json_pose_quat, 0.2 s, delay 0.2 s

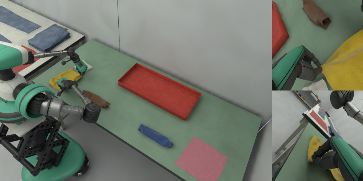R 342 35 54, 14 31 -94, 1 95 31, 0, tips 14 41 125, 24 45 124, 6 49 126, -10 43 56, -22 42 51. L 540 33 54, 12 30 -95, 1 95 30, 0, tips 16 -41 122, 17 -55 124, 7 -45 63, -10 -43 56, -22 -42 51. Base. Camera -218 -1026 1274, 55 36 -76, 58 -82 3
{"right": {"position": [0.342, 0.035, 0.054], "rotation": [0.067, 0.015, 0.985, 0.157], "gripper": 0.000, "thumb": [0.014, 0.041, 0.125], "index": [0.024, 0.045, 0.124], "middle": [0.006, 0.049, 0.126], "ring": [-0.010, 0.043, 0.056], "little": [-0.022, 0.042, 0.051]}, "left": {"position": [0.540, 0.033, 0.054], "rotation": [0.059, 0.014, 0.987, 0.151], "gripper": 0.000, "thumb": [0.016, -0.041, 0.122], "index": [0.017, -0.055, 0.124], "middle": [0.007, -0.045, 0.063], "ring": [-0.010, -0.043, 0.056], "little": [-0.022, -0.042, 0.051]}, "base": [0.000, 0.000, 0.000]}

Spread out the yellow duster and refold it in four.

{"right": {"position": [0.341, 0.009, 0.032], "rotation": [0.064, 0.016, 0.983, 0.169], "thumb": [0.020, 0.080, 0.102], "index": [0.016, 0.029, 0.115], "middle": [0.004, 0.028, 0.113], "ring": [-0.011, 0.043, 0.056], "little": [-0.021, 0.042, 0.051]}, "left": {"position": [0.541, 0.007, 0.031], "rotation": [0.060, 0.015, 0.985, 0.161], "thumb": [0.020, -0.073, 0.105], "index": [0.023, -0.023, 0.105], "ring": [-0.010, -0.043, 0.055]}}
